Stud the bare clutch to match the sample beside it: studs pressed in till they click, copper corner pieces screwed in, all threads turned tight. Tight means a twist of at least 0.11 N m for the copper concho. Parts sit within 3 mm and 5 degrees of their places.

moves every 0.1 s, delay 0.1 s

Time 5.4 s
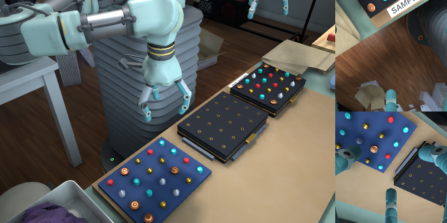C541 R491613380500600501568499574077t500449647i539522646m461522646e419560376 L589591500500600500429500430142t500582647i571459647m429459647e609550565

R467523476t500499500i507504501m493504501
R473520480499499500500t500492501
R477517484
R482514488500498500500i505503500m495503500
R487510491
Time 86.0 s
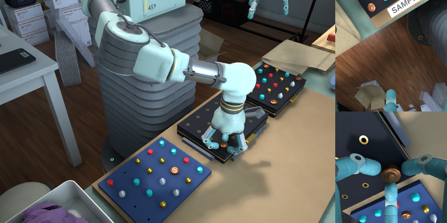C541 R540651384500600500487499401029t500477632i520512632m481511632e475566377 L589591500500600500429500430142t500582647i571459647m429459647e609549565

R499499500500468500500i496498500m504498500
R499499500t500504500i496497500m504498500
Rt500498500i501500500m504498500
Rt500500499i498498498m503498498
Rt500504497i493495495m507496495
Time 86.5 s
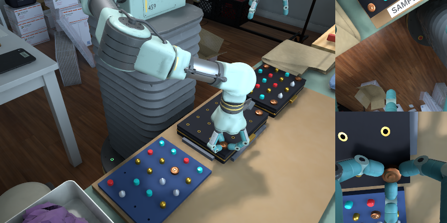C541 R540651384500600499515499401022t500480632i517510633m484509633e475564377 L589591500500600500429500430142t500582647i571459647m429459647e609549565

Rt500506497i491495495m508496494
R499499501500504500500
R499498501500525500500
R499498501500549499500
R499498500500569499500i492495495
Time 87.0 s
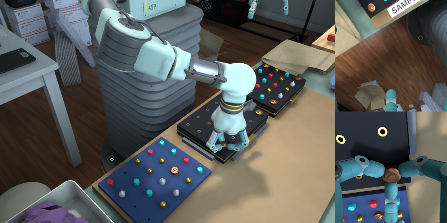C541 R540651384500600500495500400020t500482632i516510632m485508632e475565377 L589591500500600500429500430142t500582647i571459647m429459647e609549565

R499498500500578500500
R499498500500581500500t500505497i491495494m509495494
R499498500500583500500t500506496i489494493
R499498500500583500500t500507496m510494494
R498498500500583500500
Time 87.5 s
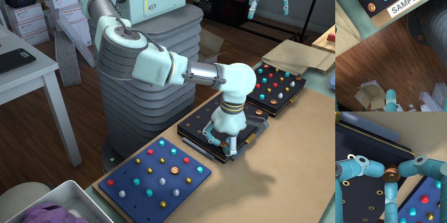C541 R540651384500600500410500457019t500482632i516509632m485508632e473570377 L589591500500600500429500430142t500582647i571459647m429459647e609549565

R498498500500583500500
R498498500500584500500
R498498500500584500500
R498498500500584500500e498522503
R498498500500583500500
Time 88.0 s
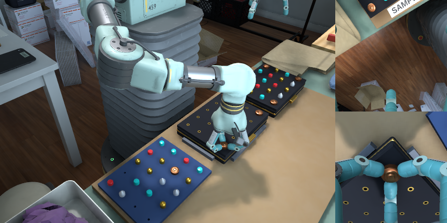C541 R540651384500600501422500563019t500482632i516509632m485508632e472577377 L589591500500600500429500430142t500582647i571459647m429459647e609549565

R498498500500583500500
R498498500500583500500
R497498500500584500500
R497498500500584500500
R497499500500584500500
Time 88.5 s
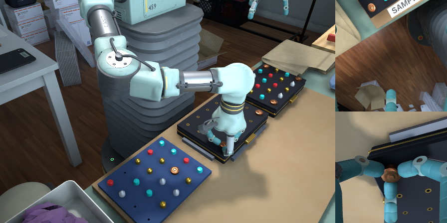C541 R541651384500600500523500597019t500482632i515509632m485508632e470585379 L589591500500600500429500430142t500582647i571459647m429459647e609549565

R498499500500583500500
R498499500500583500500
R498499500500583500500
R497498501500579500500
R497498501500558500500
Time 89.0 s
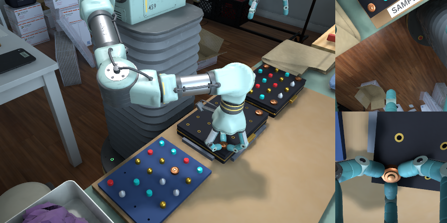C541 R540651384500600500597500523019t500482632i516509632m485508632e469592381 L589591500500600500429500430142t500582647i571459647m429459647e609549565

R498498501500534500500
hold
hold
hold
hold
